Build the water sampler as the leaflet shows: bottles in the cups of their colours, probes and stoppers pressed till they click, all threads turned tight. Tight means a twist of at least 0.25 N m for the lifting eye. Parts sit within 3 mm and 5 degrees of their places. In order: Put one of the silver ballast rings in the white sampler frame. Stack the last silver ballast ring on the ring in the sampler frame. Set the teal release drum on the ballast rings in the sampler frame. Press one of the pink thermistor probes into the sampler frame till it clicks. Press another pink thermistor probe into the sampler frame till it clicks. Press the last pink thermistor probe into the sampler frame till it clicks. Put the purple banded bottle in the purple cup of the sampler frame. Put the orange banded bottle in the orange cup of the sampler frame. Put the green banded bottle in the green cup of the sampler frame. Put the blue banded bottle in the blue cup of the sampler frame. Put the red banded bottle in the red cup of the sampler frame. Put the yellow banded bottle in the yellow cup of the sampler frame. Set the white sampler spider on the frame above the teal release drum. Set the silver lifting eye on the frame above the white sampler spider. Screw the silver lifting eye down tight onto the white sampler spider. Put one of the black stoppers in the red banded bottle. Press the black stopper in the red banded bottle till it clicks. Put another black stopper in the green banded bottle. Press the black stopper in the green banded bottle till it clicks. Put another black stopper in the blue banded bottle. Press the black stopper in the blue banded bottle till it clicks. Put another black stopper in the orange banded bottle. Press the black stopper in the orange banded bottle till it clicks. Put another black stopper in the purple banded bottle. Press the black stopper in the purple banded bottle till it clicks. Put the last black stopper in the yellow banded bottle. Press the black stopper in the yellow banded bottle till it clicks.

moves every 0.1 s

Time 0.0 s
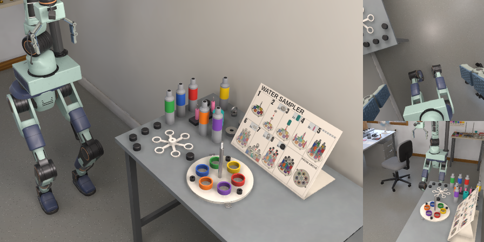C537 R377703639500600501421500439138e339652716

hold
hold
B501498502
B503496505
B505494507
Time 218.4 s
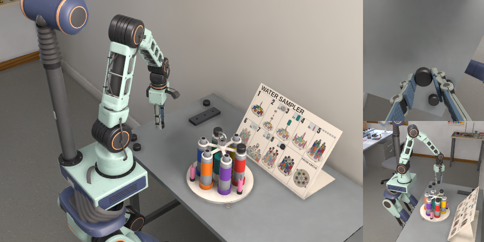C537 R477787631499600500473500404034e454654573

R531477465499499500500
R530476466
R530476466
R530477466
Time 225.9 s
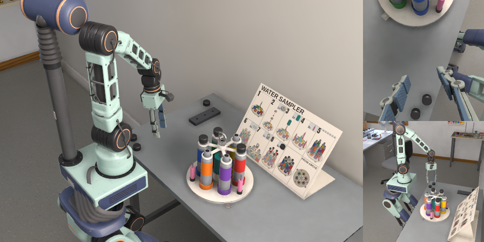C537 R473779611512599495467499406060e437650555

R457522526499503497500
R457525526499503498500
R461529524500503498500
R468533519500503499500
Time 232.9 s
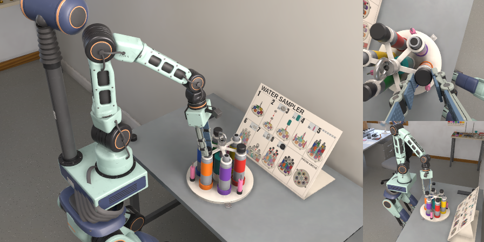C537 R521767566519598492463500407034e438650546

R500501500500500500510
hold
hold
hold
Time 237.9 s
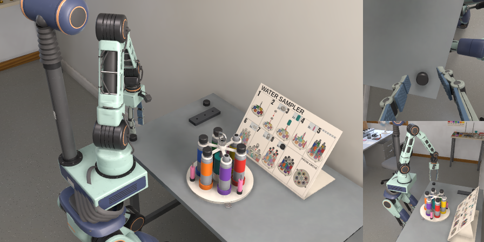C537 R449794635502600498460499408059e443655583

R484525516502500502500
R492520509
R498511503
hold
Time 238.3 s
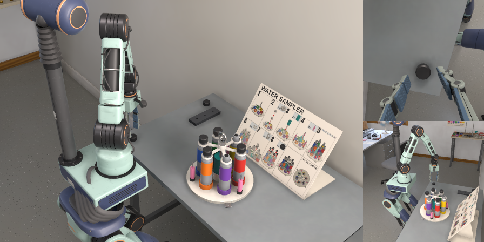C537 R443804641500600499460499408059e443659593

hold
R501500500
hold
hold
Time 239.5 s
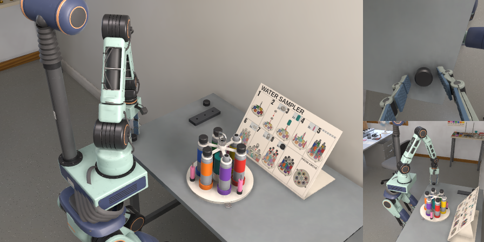C537 R443812641500600499460499408059e443664601

R500500500500500500460
R500500500500500500460
R500500500500500500460
R500500500500500500465
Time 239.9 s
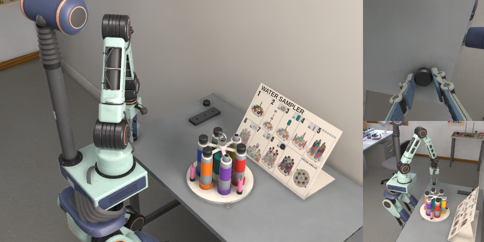C537 R444812641500600499460499408035e443664601

hold
hold
hold
R501489499
R502476498
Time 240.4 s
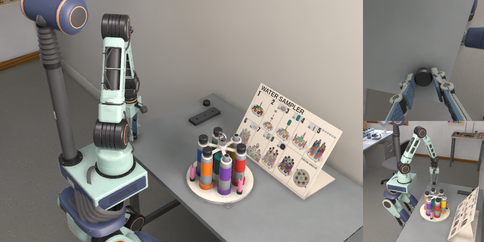C537 R444809641500600500460500408034e443663599

R507465494
R514459489
R522459481
R528463475499499500500
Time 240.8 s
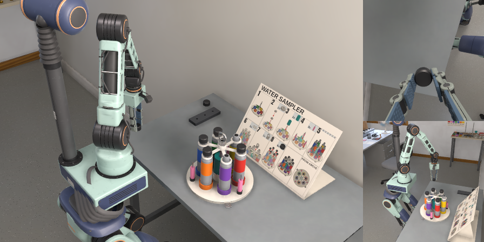C537 R449794637500600500460500408034e443655581

R532468472
R535472470
R537475467
R537478467
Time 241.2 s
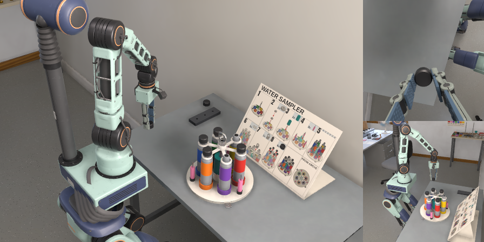C537 R464781624499600500461500408034e441651563

R538480467
R539481466
R538482466499499499500
R539481466
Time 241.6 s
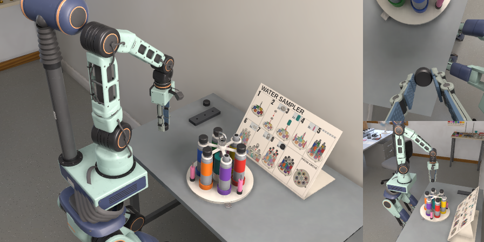C537 R482771608499600501462500407034e438650552

R539481466
R539481466
R539481466
R539480466
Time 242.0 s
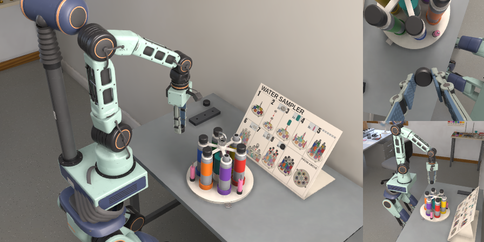C537 R499763594499600501462500407034e437651548

R539480466
R539481466
R538482467499499499500
R538482467
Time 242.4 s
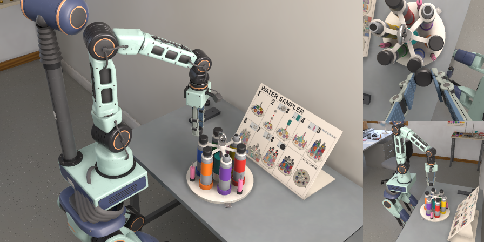C537 R516755580499600501463501407034e439650549

R539484465
R539488465499500500500
R538494467
R536502470
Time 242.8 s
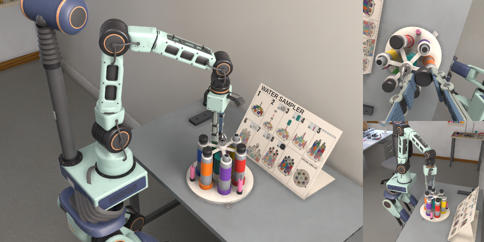C537 R531750567499600501463500407034e448651556

R528514477
R519524483
R511526491e518505513
R504522497
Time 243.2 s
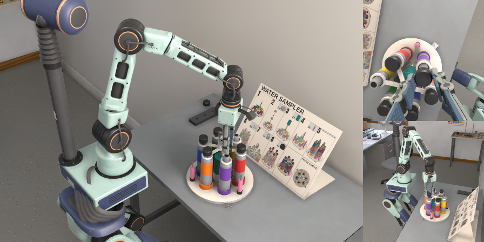C537 R540760559499600500463500407034e459653563

R501513500
hold
hold
R499500501
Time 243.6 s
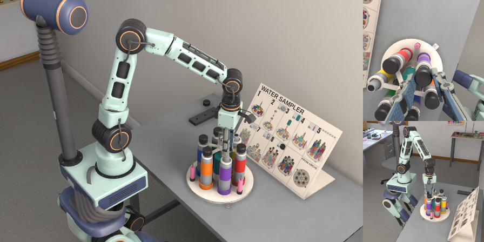C537 R540762559500600500463500407034e460654565

R499501501
R499504501
R498507501
R499508500
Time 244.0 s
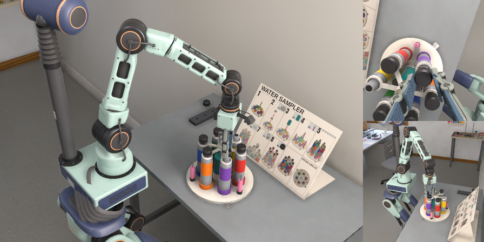C537 R540764559500600500463500407034e461654565

R500507500
R500507500
R500506500
R500505500
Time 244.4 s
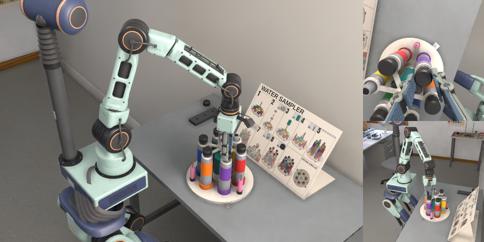C537 R540767559500600500463500407034e462654566

R500504500
hold
hold
R500501500501500500510
hold
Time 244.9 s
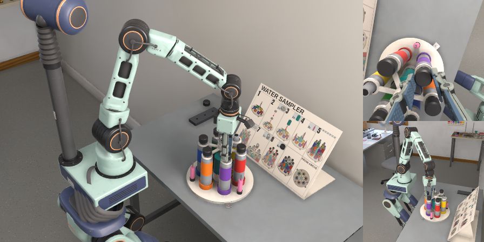C537 R540768559500600500463500407034e462654566

hold
hold
hold
hold
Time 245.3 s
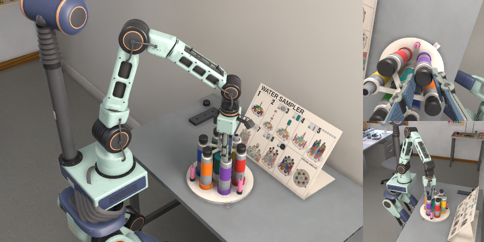C537 R540768559500600501463501407039e463655566

R500500500
hold
R500498500
R500492500
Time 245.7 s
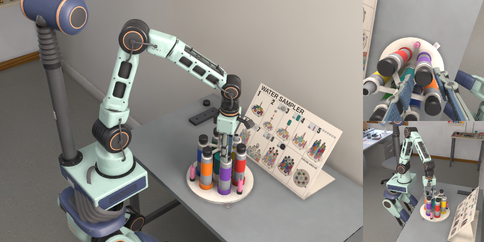C537 R539767559500600501463501407044e462654566

R500486499
R500487499
R500493500
hold
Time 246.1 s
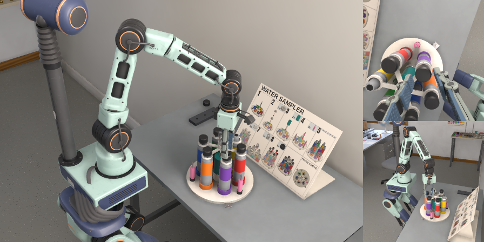C537 R540763559500600501463501407044e460654564

hold
R500500500500500500469
hold
hold
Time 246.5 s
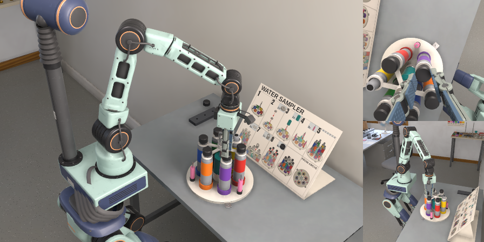C537 R540763559500600501463501407024e460654564

hold
hold
hold
R500501500
R500504500
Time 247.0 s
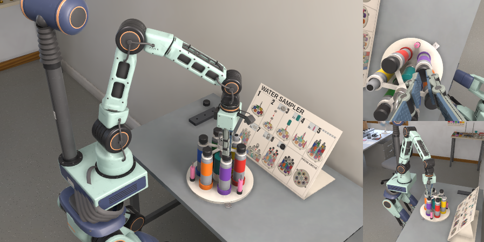C537 R540763559500600501463501407013e460654564

R500507500
R500509500
R500512501
R500514501
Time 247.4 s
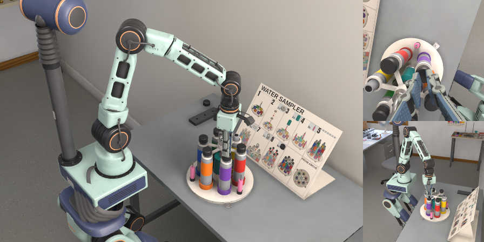C537 R539764559500600501463501407013e461654565

R500516501
hold
R500517501
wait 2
R500497501500499501500
R500479503
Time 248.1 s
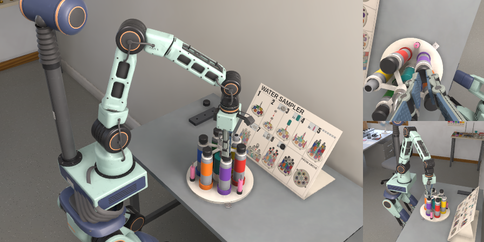C537 R539764559499600500464500407013e461654565

R499465509500498499500
R497465518500497498540
R499476531499497499540
R499486542499496499540
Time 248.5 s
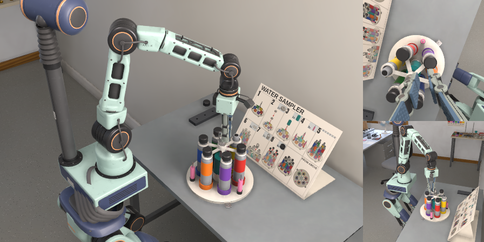C537 R539751565501600500467501406019e454652562

R497497550499495499535
R496504552500495499500
R497510553500495498500
R498512552500495498500
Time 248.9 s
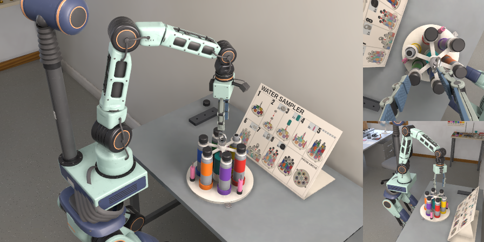C537 R537751589503600499474500403059e454653566

R497514552500494498500
R497514551500494498500
R496514552501494498500
R497514551501494498500
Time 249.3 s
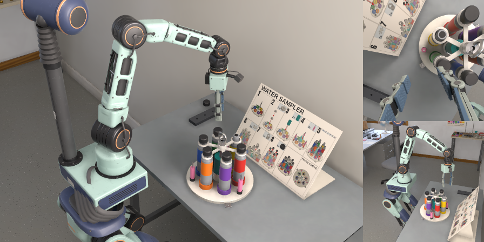C537 R536757612506600498483499402059e458655575

R497514552500493498500
R497514552500493498500e506511530
R497514552501494498500
R497514551501494497500
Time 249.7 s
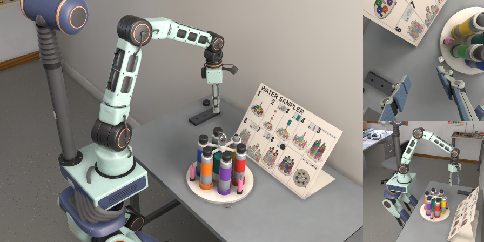C537 R534763631509600498491499400059e461660588

R497514552501494497500
R497514552501493498500
R497514551500493498500
R497514551500494498500
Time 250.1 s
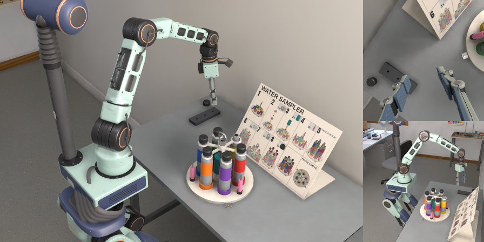C537 R532769654512599499501499400059e463668601

R496515552501494498500
R497515551501494497500
R497514551501494497500
R497515551501494498500
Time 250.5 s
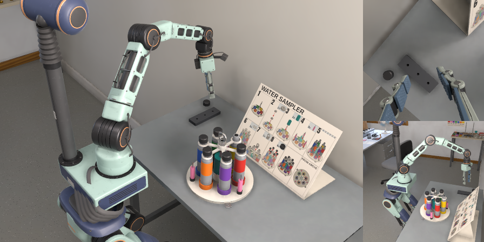C537 R531776676515599500510499401059e466679614

R498518549501495498500
R498522549502495498500
R497527546502495498500
R498531542501495498500
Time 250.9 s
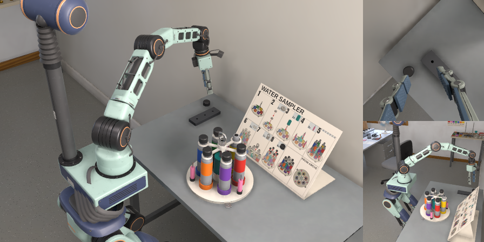C537 R529784698517598502518499402059e469696626

R498535533501495498500
R499537524501496499500
R500532514501497499500
R501525506
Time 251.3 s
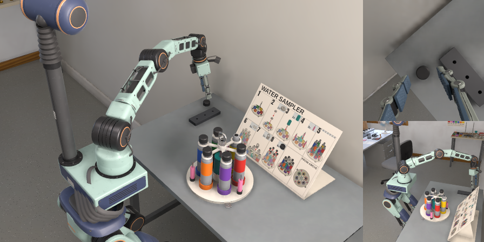C537 R528801711519598503525498403059e471714633

R500512502
hold
hold
hold
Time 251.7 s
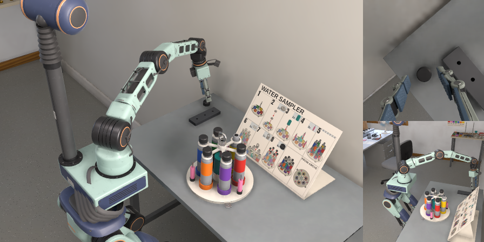C537 R528804711519598504525499403059e471715634

R500509500
R500518500501500499500
R500521500
R500517500
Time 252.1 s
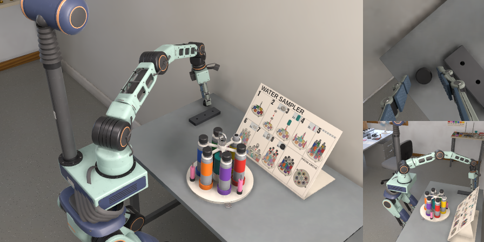C537 R528809711520598505525500403059e471716635

R500510500
R500504500
hold
R500500500500500500460
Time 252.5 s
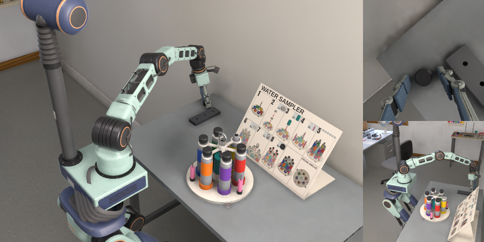C537 R528813711520598505525500403059e471718635

R500500500500500500460
R500500500500500500460
R500500500500500500460
R500500500500500500465
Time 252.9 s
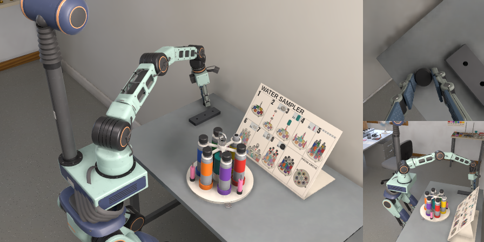C537 R528813711520598505525500403035e471718635

hold
hold
hold
R500489498
R501477494
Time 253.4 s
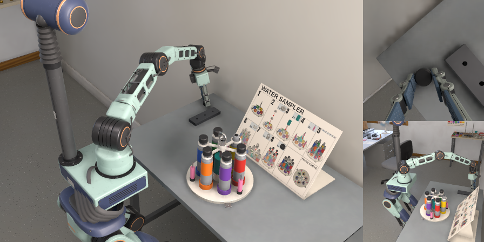C537 R528813711520598505525500403034e471716635

R503470483
R505471470
R507473460499499501500
R508476454
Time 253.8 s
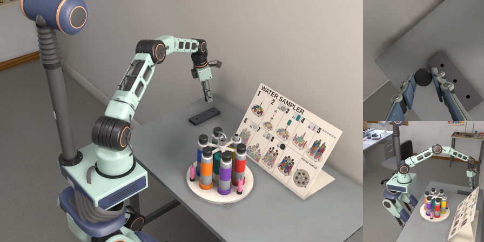C537 R529800702520598506525500403034e469698627

R508480452
R508480451
R509480450
R508481452500499500500
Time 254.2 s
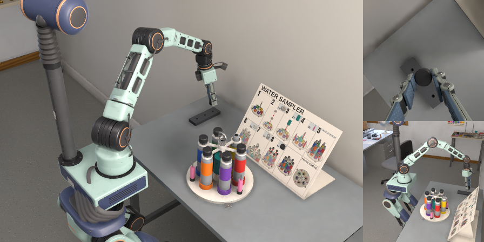C537 R534790678520598506526500403034e468681615

R508481452
R508480451
R509480451
R509481452
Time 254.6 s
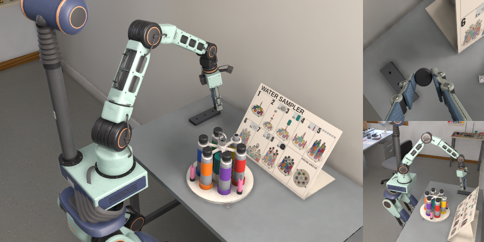C537 R538781657520598507526501404034e467669600

R509481452
R509481451
R509480451499499500500
R509480451
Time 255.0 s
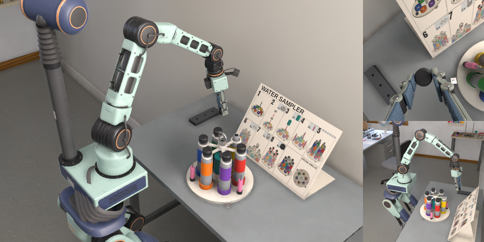C537 R542772636520598507527501404034e465661587

R509480450
R508481450
R508481451
R508481452
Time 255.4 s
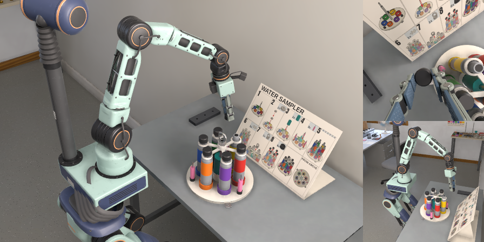C537 R545765617520598507528501404034e461656574

R509482451
R508484452
R507491459
R506500467
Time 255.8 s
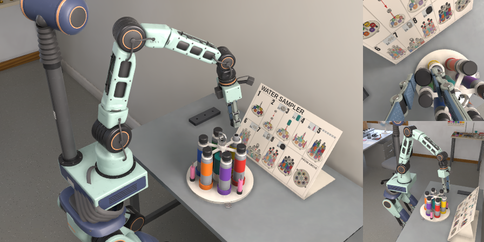C537 R550757595520598507527501404034e458653566

R504509480499499500500
R502514490
R501511497
R501504499
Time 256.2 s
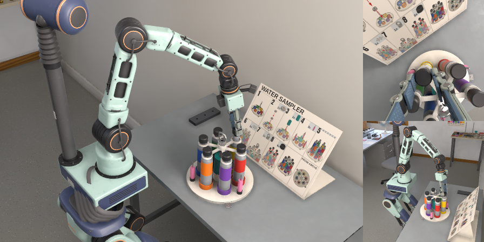C537 R551761589520598506528501404034e460654566

hold
hold
R499504500
R498507500
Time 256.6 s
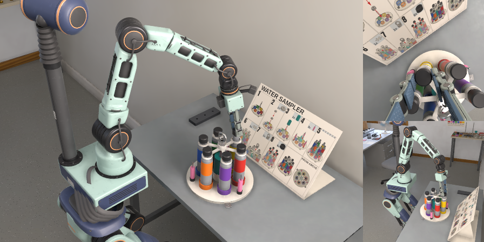C537 R551763589520598506528500404034e460654566

R499508500
R500507500
R500507500
R500507500
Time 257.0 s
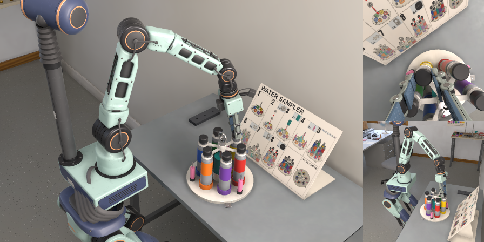C537 R550766589520598506528500404034e461654567

R500506500
R500504500
hold
hold
R500500500500500500510
